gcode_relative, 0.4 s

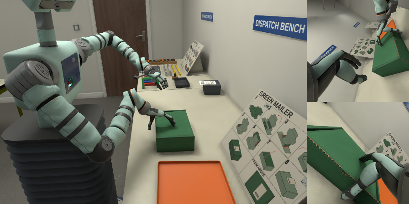R 448 1 72, 16 0 -99, 99 -2 16, 81, tips 13 -16 100, 18 96 101, 4 101 100. L 473 240 181, 46 -28 -84, -42 76 -49, 30, tips 13 -18 105, 18 -61 106, 3 -60 106. Base. Camera 415 -852 585, 0 91 -41, 100 -3 -5

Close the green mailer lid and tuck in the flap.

T1 G91 G1 X2.4 Y-6.6 Z38.1 A-0.1 B0.6 C2.9 S76.9
T1 M100 (thumb) 0.0 10.3 4.0
T1 M100 (index) 0.0 -13.3 3.3
T1 M100 (middle) 0.7 -7.5 1.2
T2 G91 G1 X0.5 Y-0.1 Z-0.2 A0.0 B0.0 C0.0 S30.2
